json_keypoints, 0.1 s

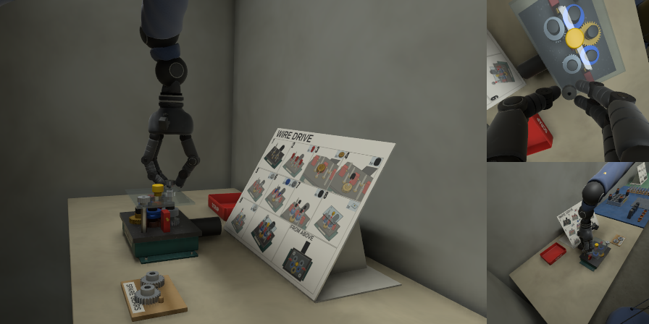R 619 -61 136, 0 0 -100, -84 55 0, 23, tips 0 -24 177, 15 22 178, -15 22 178. Camera 341 -1029 323, 44 89 -14, 90 -44 3
{"arm": {"points": [618.9, -60.8, 256.1, 636.5, -72.6, 136.0, 600.5, -49.1, 136.1], "thumb": [0.0, -23.5, 176.5], "index": [15.2, 21.7, 177.9], "middle": [-15.2, 22.3, 178.1]}}

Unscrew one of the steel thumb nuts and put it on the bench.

{"arm": {"points": [618.1, -60.9, 256.1, 630.0, -79.5, 136.2, 606.2, -43.5, 136.0], "thumb": [0.0, -23.6, 176.5], "index": [15.2, 21.4, 177.8], "middle": [-15.2, 22.4, 178.0]}}
